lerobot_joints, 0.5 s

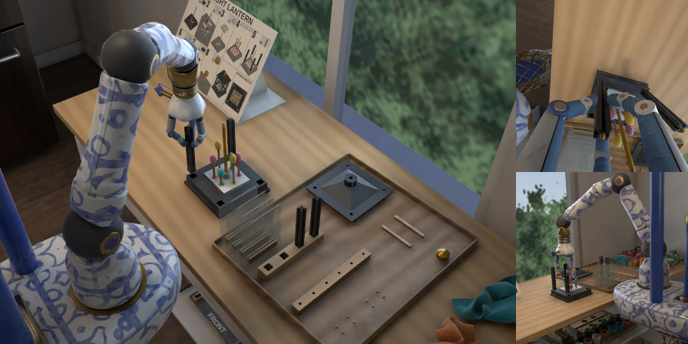R joints -11 23 27 107 -12 53 58, 421 237 158, -1 1 -100, 97 -25 -1, 14, tips 0 -15 146, 15 8 146, -11 7 147. Torso joints 578. Base. Camera -152 -791 1135, 45 58 -68, 79 -61 0
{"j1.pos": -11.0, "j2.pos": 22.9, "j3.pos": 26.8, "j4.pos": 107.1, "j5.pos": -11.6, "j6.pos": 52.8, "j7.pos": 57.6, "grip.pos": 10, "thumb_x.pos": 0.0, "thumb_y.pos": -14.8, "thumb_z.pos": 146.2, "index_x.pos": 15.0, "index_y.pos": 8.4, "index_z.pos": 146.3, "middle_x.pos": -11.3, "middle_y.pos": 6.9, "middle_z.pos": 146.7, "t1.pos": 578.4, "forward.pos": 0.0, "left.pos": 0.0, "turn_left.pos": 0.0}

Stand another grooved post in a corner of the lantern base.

{"j1.pos": -13.2, "j2.pos": 22.9, "j3.pos": 24.9, "j4.pos": 108.1, "j5.pos": -13.1, "j6.pos": 51.6, "j7.pos": 64.0, "grip.pos": 0, "thumb_x.pos": 0.0, "thumb_y.pos": -8.8, "thumb_z.pos": 143.4, "index_x.pos": 6.0, "index_y.pos": 2.8, "index_z.pos": 141.6, "middle_x.pos": -3.7, "middle_y.pos": 3.2, "middle_z.pos": 143.2, "t1.pos": 578.4, "forward.pos": 0.0, "left.pos": 0.1, "turn_left.pos": 0.0}
